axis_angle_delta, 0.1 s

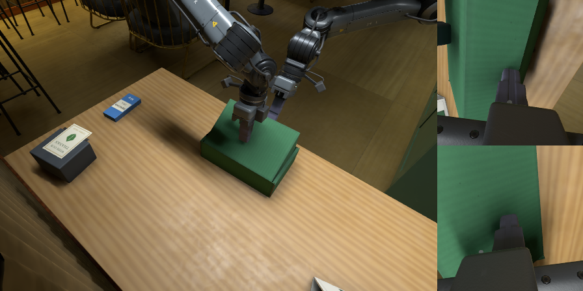R 309 0 126, 12 5 -99, 99 0 12, 0. L 189 26 125, 48 -1 -88, -88 -1 -48, 0. Base. Camera 775 205 678, -55 -34 -77, -57 82 5

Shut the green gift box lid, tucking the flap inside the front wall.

right position: 0.0 0.0 -0.1; rotation: 0.99 0.08 -0.10 0.1
left position: 2.2 0.0 -1.1; rotation: -0.03 -1.00 0.00 5.3
base: 0.0 0.0 0.0
